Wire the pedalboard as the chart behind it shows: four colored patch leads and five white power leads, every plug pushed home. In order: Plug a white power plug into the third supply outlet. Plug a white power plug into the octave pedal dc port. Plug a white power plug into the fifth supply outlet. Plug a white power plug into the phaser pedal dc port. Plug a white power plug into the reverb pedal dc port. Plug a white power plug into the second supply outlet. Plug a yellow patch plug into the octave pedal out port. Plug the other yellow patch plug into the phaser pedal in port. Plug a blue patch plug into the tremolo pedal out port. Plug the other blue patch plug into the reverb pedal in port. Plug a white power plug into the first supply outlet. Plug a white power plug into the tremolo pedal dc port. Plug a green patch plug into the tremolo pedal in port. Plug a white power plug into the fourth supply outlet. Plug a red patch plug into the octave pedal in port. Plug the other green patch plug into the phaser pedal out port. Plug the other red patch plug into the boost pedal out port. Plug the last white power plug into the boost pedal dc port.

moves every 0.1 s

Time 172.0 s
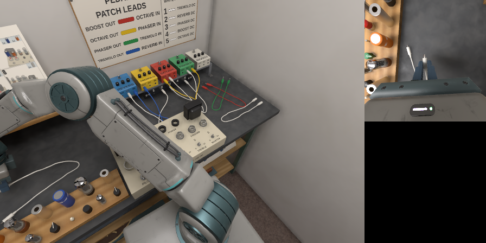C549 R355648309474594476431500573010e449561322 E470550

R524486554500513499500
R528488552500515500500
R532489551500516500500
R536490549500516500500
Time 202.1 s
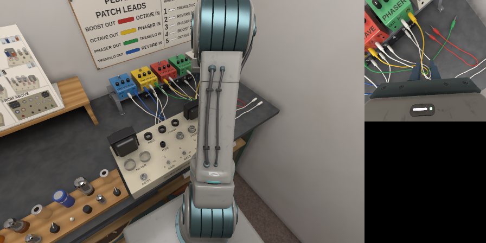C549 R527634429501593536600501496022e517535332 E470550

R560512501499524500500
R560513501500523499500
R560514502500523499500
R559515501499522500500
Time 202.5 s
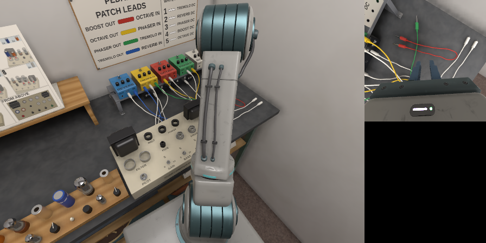C549 R554639429513593533592501461022e521540338 E470550

R558516502499521500500
R558518502500520500500
R556519502500518500500
R552520501500515500500
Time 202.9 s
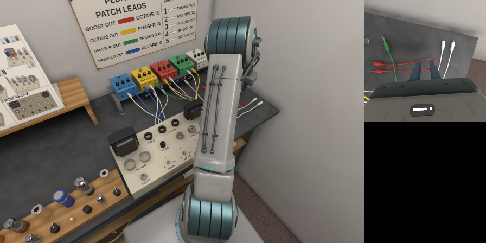C549 R579647430522594527576501436022e528549348 E470550

R546520502500511500500
R538519502500508500500
R529518501500506500500
R518517501500504499500
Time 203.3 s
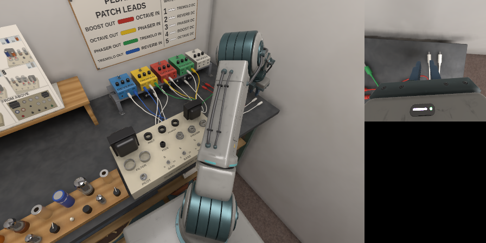C549 R596655430525594523567501426022e536559354 E470550

R509516501
R502510500
hold
R499499500501500500500
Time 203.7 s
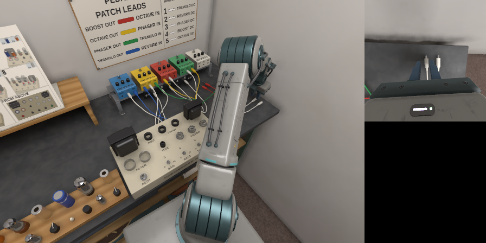C549 R598660431526594523566500425022e537562356 E470550

hold
hold
R501506498499501500500
R501512496499502500500
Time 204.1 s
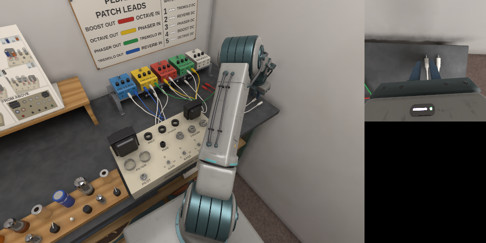C549 R598661430526594523565500424022e537562356 E470550

R501513497
R500511498
R500509499
R500507500
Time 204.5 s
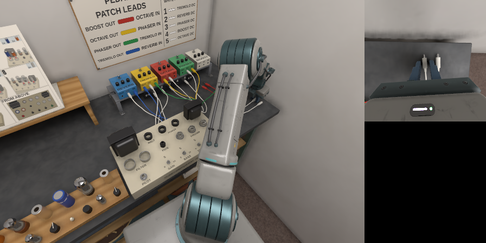C549 R598666429526594522564500423022e538564357 E470550

hold
R500502500500500500478
hold
hold
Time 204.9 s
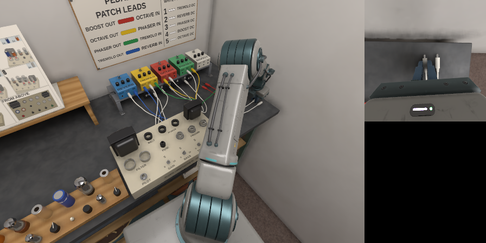C549 R599666429526594522564500423010e538564358 E470550

R499502502
hold
hold
R495493502
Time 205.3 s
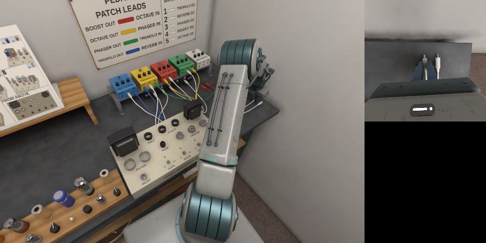C549 R598666429526594522564500423010e538564358 E470550

R489484502500499500500
R479476500500495500500
R469474498500491500500
R458476496500486500500
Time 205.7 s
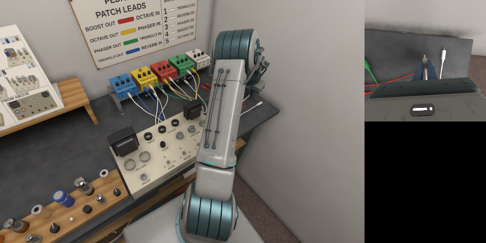C549 R587656429524594525572500430010e532557354 E470550

R449480494499482501500
R443484493499478501500
R442488494500474500500
R440492496500472500500
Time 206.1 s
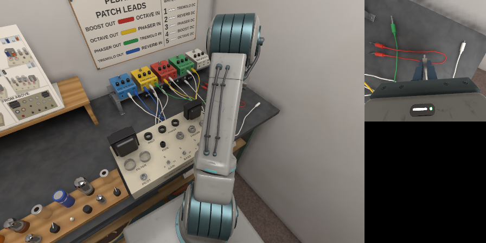C549 R563650427514594531591500459010e527545344 E470550

R439495498499471501500
R439498501499470501500
R440501504500469500500
R440504508500470500500
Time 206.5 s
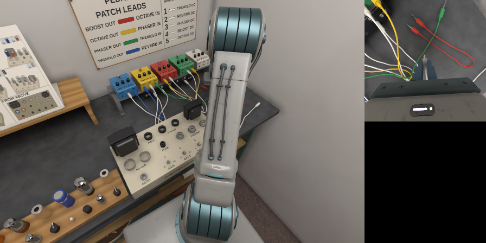C549 R536649428499594533600499504010e525541339 E470550

R441506512499472501500
R444509517499474501500
R448511521500476500500
R454512525500480500500
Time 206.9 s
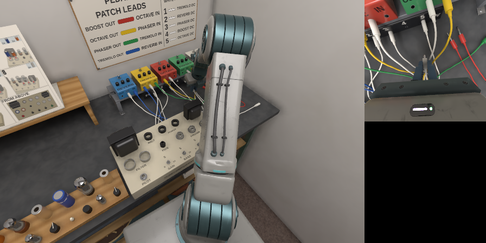C549 R512653436487595529591500541010e524546345 E470550

R462512526500485501500
R471511524500489501500
R479509522501492500500
R485507518501496500500
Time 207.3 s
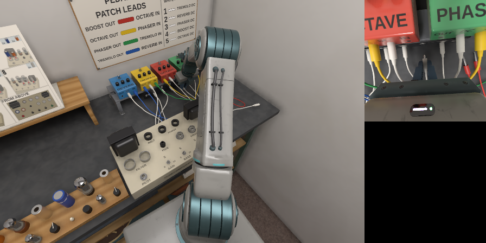C549 R501658446482595527584500555010e521556355 E470550

R490506514500498500500
R495503507
R498501502
hold
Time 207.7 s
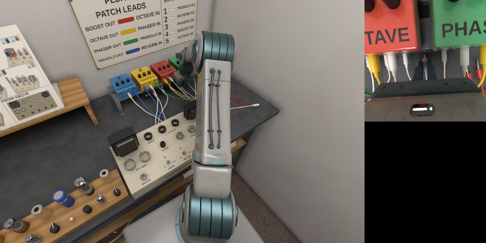C549 R499659449482595527583500556010e520560358 E470550

hold
hold
R500499501499500499500
R499499503498500498500
R497499504
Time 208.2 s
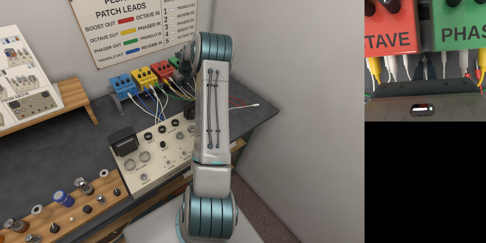C549 R498659450483595525583500556010e519561358 E470550

R497500504
R497500505
R497501505
R496500506
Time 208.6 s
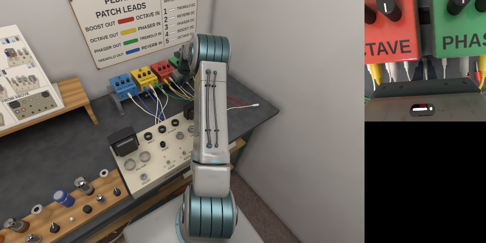C549 R497659451484596524583500556010e517562360 E470550

R496500507
R495500508
R495500509
R496500508
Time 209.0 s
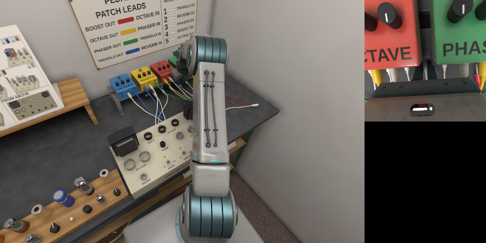C549 R496659453484596524583500556010e516564361 E470550

hold
R498500504
R499500502
R500500502
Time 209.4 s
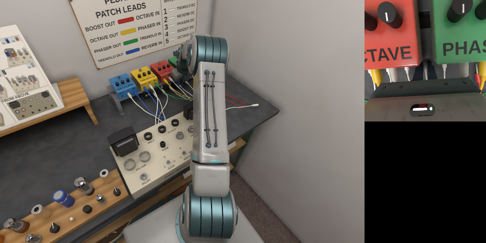C549 R497659452484596524583500556010e517564360 E470550

hold
hold
R500500500500500500500
hold
hold
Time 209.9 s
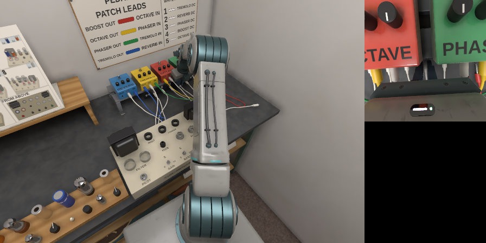C549 R497659452484596524583500556010e517563360 E470550

hold
R499500501500500500510
hold
R500500501
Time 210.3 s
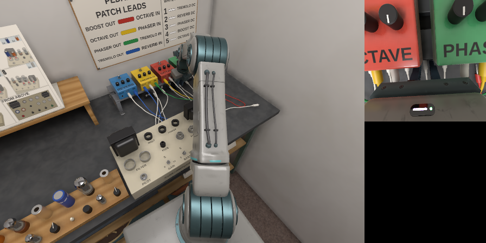C549 R496659452484596524583500556020e517564360 E470550

hold
hold
hold
R501497498
R502488496
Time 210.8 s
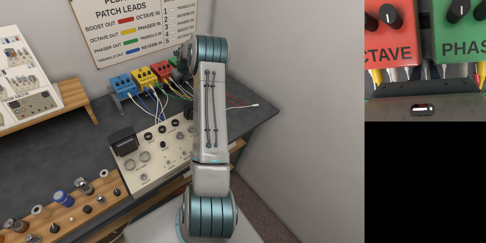C549 R497658452484596524583500556020e517563360 E470550

R505477495
R510467495501499500500
R518462496501497501500
R530461500501496501500
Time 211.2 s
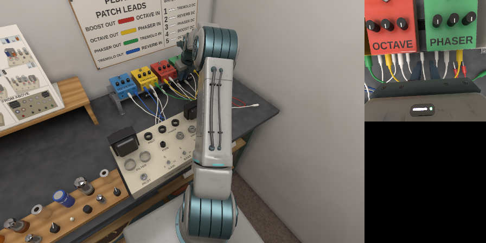C549 R503643450482595525581500558020e520556355 E470550

R541466506501495501500
R549477513501494501500
R552491517501494501500
R552506520501494501500
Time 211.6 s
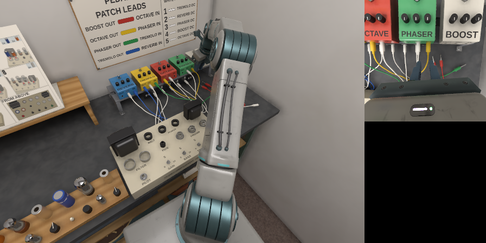C549 R524635456479595525576500565020e531558355 E470550

R547519520501495501503
R536531516501496501500
R523537511
R510537505501499500500
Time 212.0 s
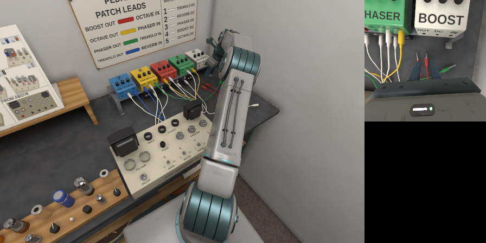C549 R538649462477594525573500569023e540573362 E470550

R502533501
R500526500
R500517500
R500509499
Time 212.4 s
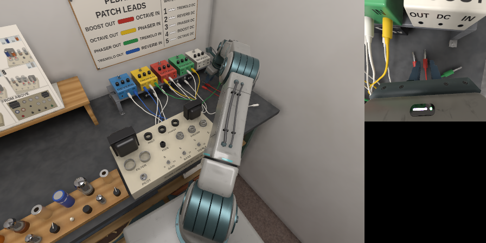C549 R538659462477594525572500569023e542577364 E470550

hold
hold
hold
R500506499500503500500
R501513499499505500500
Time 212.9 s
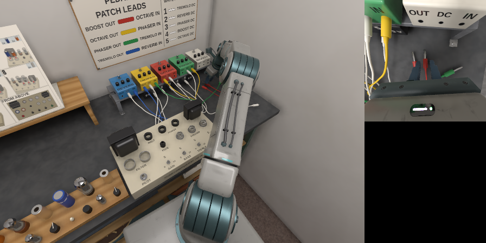C549 R538660462477594525574500568023e541577364 E470550

R501515499
R500513500500501500500
R500509500
R500507500
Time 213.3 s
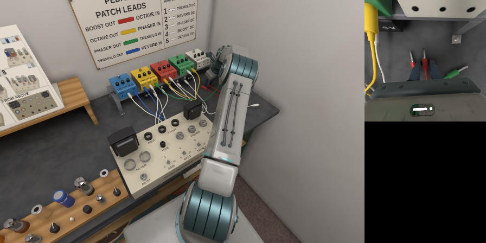C549 R538665462478594526576500565023e542579365 E470550

hold
hold
hold
R500501499500500500476
hold
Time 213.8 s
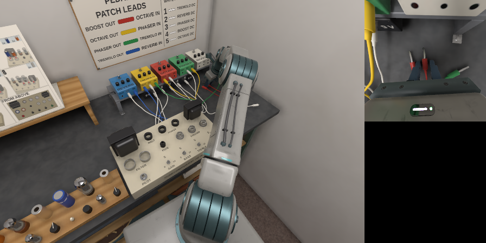C549 R538666461478594526576500565018e542580365 E470550

hold
R500502501
hold
hold
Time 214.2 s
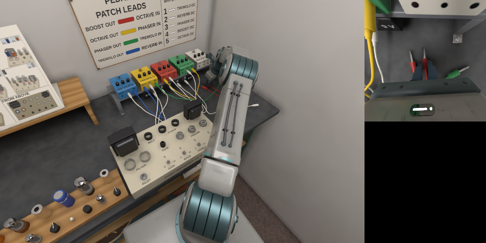C549 R538666461478594526576500566012e542580365 E470550

R506500493
R512498486
R517489481
R516477483
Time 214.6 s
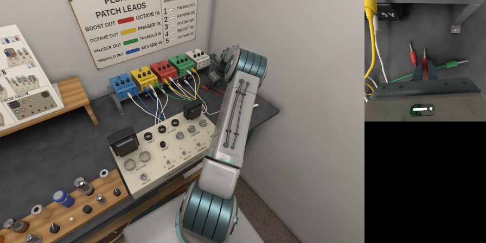C549 R543663455478594526576500565012e545574361 E470550

R508461488
R498450493500501501500
R482452489501502501500
R469461481502502502500
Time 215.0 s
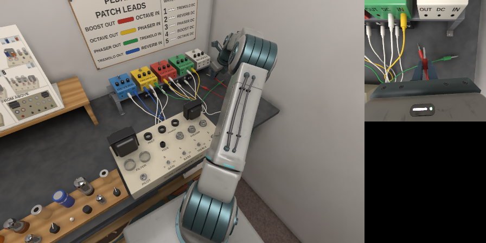C549 R540644450477593528577500564012e544561353 E470550

R458472476502503502500
R452482475502504502500
R449492477502504503500
R449498480503504503500
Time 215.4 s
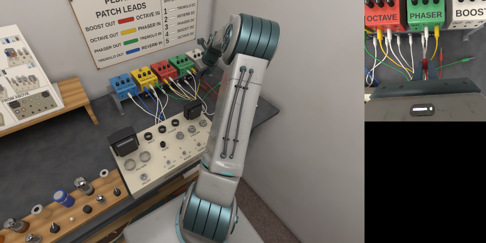C549 R519637440476591533581500559012e535546343 E470550

R452505486502504502500
R456509493502503501500
R465512502
R475513509501501501500
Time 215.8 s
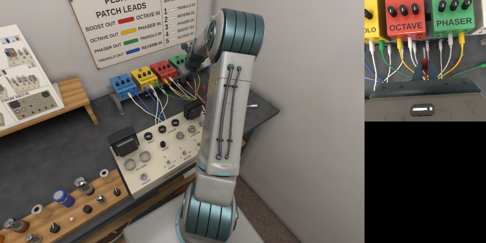C549 R502641438476590536583500556012e526543342 E470550

R483512511
R489509510
R495505506
hold
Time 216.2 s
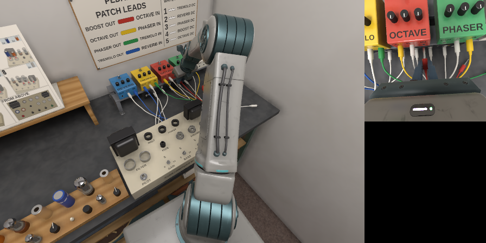C549 R498645442475590537583500556012e524547346 E470550

hold
hold
hold
R499500502
R498499504501500501500
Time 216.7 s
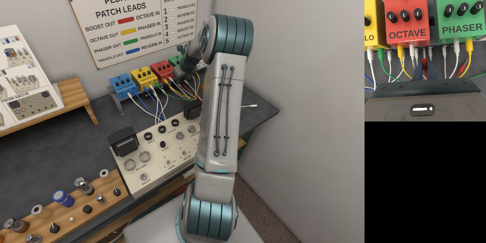C549 R497645442475590537583500556012e524547346 E470550

R497499505
R497500504
R496500504
R497500505
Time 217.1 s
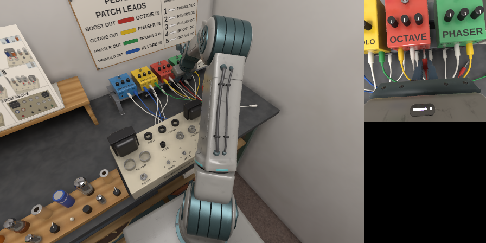C549 R496644444474589537583500556012e523548347 E470550

R497500505
R497500505
R497500505
R496500505
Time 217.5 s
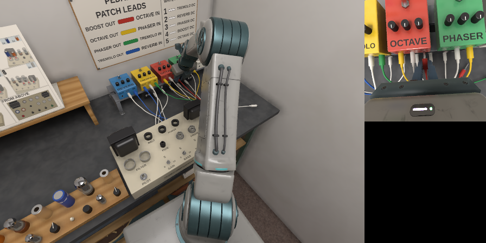C549 R495644446474589537583501556012e522549349 E470550

R496500507
R495500507
R496500506
R495500507
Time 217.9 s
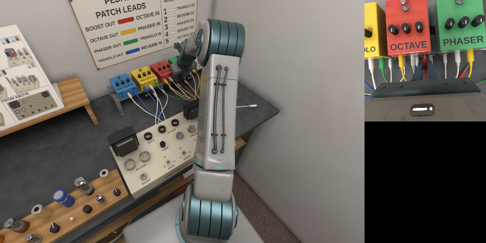C549 R494644448475590537583501556012e521551350 E470550

R494500509
R494500510
R493500511
R494500509
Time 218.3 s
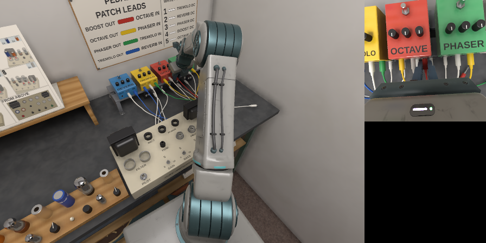C549 R492644450475590536583501556012e520552352 E470550

R495500508
hold
hold
R497500505
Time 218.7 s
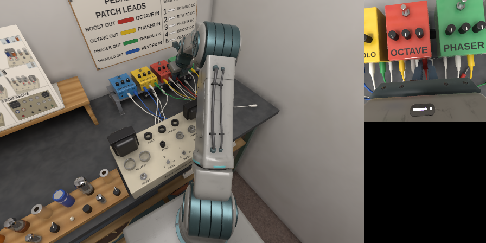C549 R492644450475590536583501556012e520553352 E470550

R498500503
R499500502
hold
R498500502501500500500
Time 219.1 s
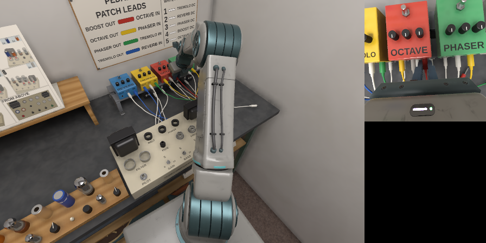C549 R492644450475590537583500556012e520552351 E470550

hold
R500500500500500500500
hold
hold
hold
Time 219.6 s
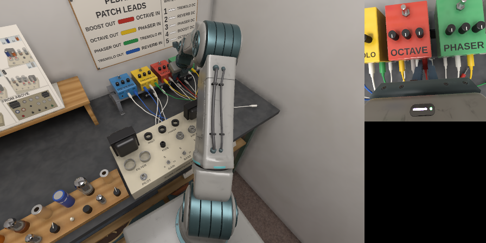C549 R493644450475590537583500556012e520552351 E470550

hold
R499500501500500500510
hold
R499500501501500501500
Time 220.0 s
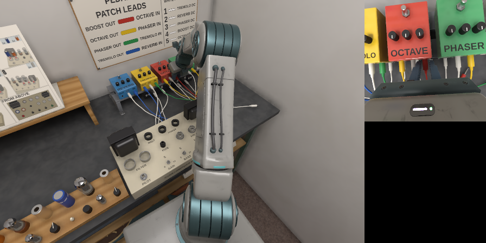C549 R492644450475590537583500556022e520552351 E470550

R500500501
hold
hold
R502496498
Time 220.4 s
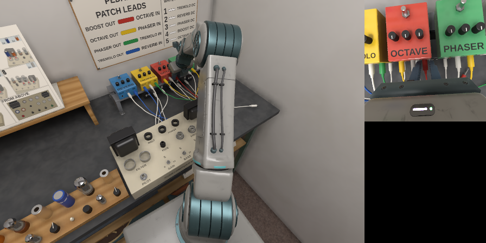C549 R492644450474589537583500556022e520552351 E470550

R504487494500501499500
R509477490500504499500
R515468488499508500500
R526465490498514500500
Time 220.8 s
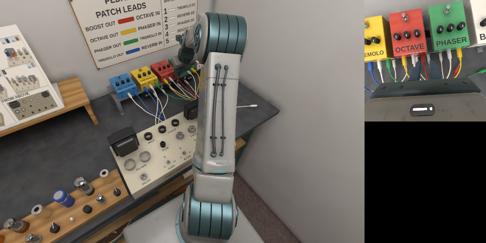C549 R498633446478590539588500548022e520546345 E470550

R541468495498521499500
R551479502498527499500
R557495511497531500500
R557511518497533500500
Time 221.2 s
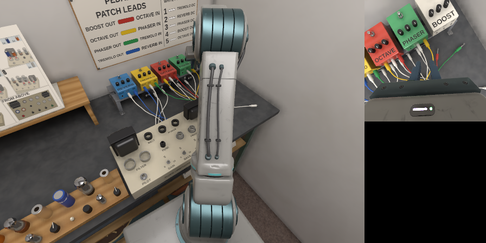C549 R520627448496591541600501507022e518542341 E470550

R553521521497534500500
R549526522497534500500
R547532523497533500500
R544536523498531500500
